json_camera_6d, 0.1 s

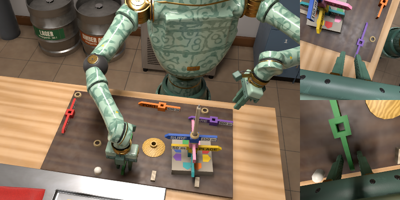R -97 247 1244, 1 68 74, 99 11 -11, 34. L 321 11 1222, -34 62 70, 6 -73 68, 24. Base. Camera 1890, -1 -68 -74
{"right": {"position": [-0.097, 0.247, 1.244], "rotation": [0.156, -0.728, 0.667, 0.988, 0.111, -0.110], "gripper": 0.034}, "left": {"position": [0.321, 0.011, 1.222], "rotation": [-0.938, -0.272, -0.215, 0.057, -0.733, 0.678], "gripper": 0.024}, "base": [0.000, 0.000, 0.000]}

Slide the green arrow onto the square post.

{"right": {"position": [-0.097, 0.246, 1.244], "rotation": [0.156, -0.723, 0.673, 0.988, 0.110, -0.111], "gripper": 0.000}, "left": {"position": [0.321, 0.011, 1.222], "rotation": [-0.938, -0.271, -0.215, 0.057, -0.733, 0.678], "gripper": 0.024}, "base": [0.000, 0.000, 0.000]}
